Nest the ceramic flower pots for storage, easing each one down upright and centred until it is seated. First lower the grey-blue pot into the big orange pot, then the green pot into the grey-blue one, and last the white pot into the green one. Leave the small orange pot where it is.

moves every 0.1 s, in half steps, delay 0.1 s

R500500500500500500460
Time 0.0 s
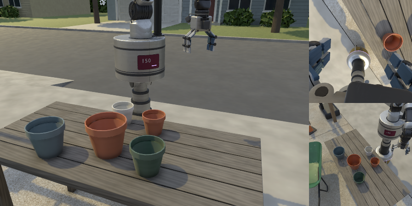C523 R555555533500600500409500460120e515449591

R486500496498502500460
R465500489498506500460
R432502478496510497460
R407504470494514497460
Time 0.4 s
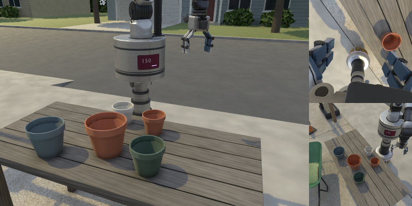C523 R549556531500600499407500463102e511448591

R392504466492518497460
R386502465492518499466
R386502465492518499500
R386504465492518499500
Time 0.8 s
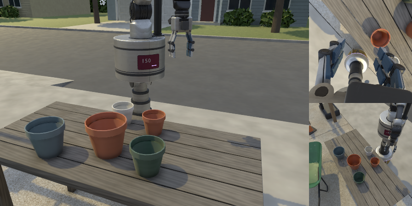C523 R530556525502600494404500472069e503445591

R384504465492520499500
R384504465492520499500
R384504465492518501500
R384504463490518501500
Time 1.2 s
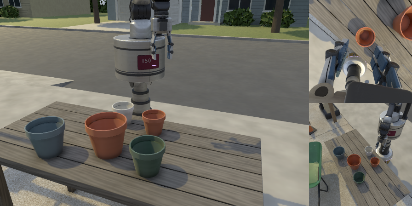C523 R504557517503599488401501487059e490443589

R384504463490518501500
R386504465492520501500
R384504463492520503500
R384502463492518503500
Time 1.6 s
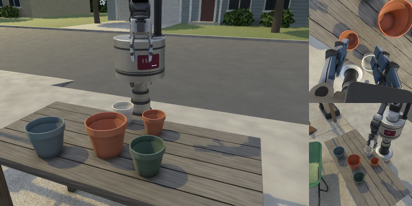C523 R482558510501598482400501499059e481444586

R384502463492518503500
R384504465492520501500
R384504463492520503500
R384504463492518503500
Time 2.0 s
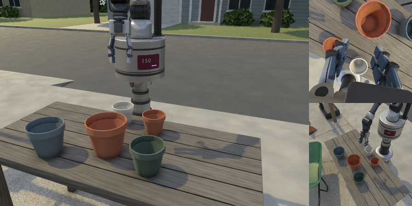C523 R462558504498597477401501511059e473446584

R384504465492518503500
R384504465492518503500
R384502465490520503500
R384502463490520503500
